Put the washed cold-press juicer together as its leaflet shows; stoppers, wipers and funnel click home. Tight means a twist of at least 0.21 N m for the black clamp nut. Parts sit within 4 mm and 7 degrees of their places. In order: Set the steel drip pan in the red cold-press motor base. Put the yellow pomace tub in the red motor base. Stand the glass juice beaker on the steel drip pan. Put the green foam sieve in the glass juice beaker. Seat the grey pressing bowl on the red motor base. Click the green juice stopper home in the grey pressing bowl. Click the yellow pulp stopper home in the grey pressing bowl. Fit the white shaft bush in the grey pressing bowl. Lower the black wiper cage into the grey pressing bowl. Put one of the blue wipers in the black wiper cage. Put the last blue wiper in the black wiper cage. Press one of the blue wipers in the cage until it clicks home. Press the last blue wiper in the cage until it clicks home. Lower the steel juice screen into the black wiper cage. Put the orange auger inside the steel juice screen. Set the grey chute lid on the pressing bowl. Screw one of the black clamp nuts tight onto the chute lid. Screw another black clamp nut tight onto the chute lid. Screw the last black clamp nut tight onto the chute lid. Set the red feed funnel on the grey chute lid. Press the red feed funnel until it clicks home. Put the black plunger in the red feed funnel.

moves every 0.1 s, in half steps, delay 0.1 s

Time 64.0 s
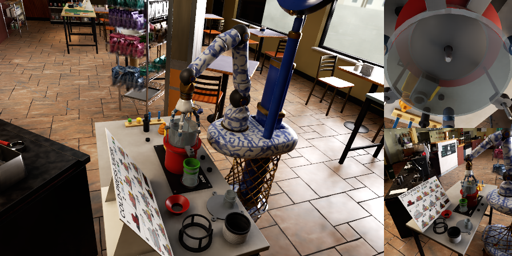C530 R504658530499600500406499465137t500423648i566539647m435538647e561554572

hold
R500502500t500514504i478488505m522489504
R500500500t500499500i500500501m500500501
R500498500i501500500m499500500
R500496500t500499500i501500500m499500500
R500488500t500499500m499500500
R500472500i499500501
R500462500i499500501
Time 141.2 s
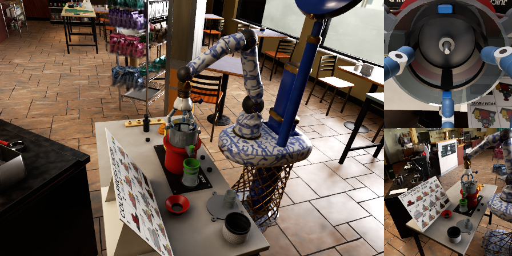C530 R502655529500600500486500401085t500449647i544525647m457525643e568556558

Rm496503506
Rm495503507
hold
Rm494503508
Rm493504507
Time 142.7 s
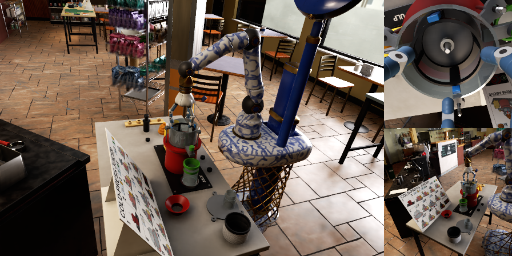C530 R504650530500600500449500414087t500449647i544525647m454527648e573555558

R509500504497566508500
R509500504495564506500
R508500503495554506500
R505500504496542505500
R503500502496530502500
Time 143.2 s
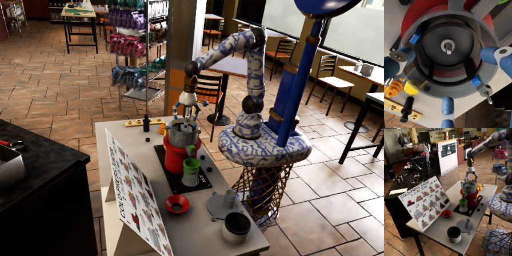C530 R506650531493600498412493453086t500449647i544525647m456525647e579554559

R502500501497518500500
R502500501499510502500
hold
hold
hold
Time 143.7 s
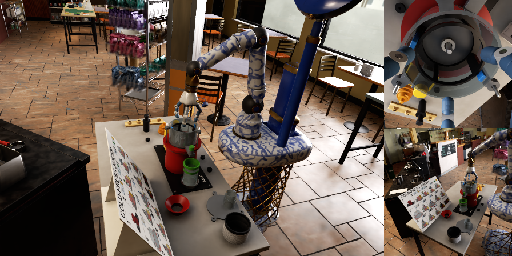C530 R506649531492600497408492462086t500449647i544525647m456525647e580553559

R501510498
R501520498
R500522500
R498518499
R500520500
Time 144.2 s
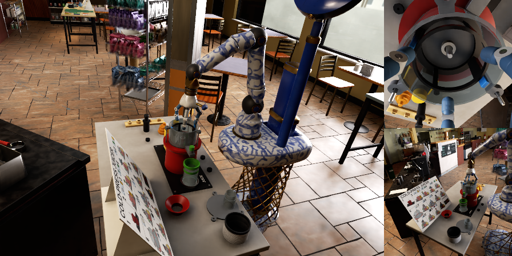C530 R506654531492600497408492462086t500449647i544525647m456525647e578554559

R500524500
R497530500
R494532498
R494534498t500498502
R496536499
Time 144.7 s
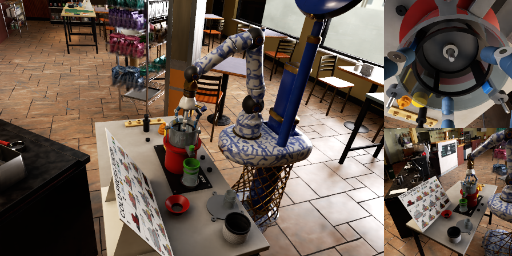C530 R506655531496600499408496461086t500449645i544525647m456525647e575554558

hold
Rt500498503
Rt500498504
hold
Rt500497504
R494534498t500497504
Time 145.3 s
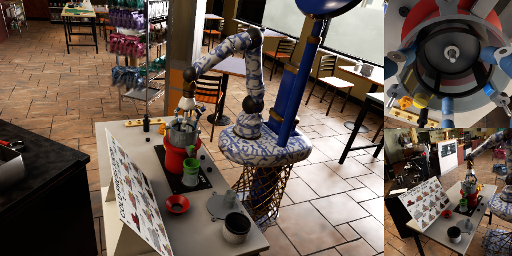C530 R507656531498600499408498462086t500450645i544525647m456525647e574555558

R494536498
Rt500497504
hold
R497538498
Rt500497503
R496536499
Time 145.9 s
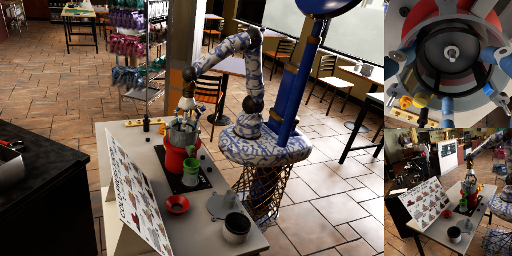C530 R506655531499600500408499461086t500449647i544525647m456525647e573555558

R496528499
R496516499t500496503
R497508498
R498498499t500497501
R500484500496502509500t500498500
R497474500498510506500t500499500
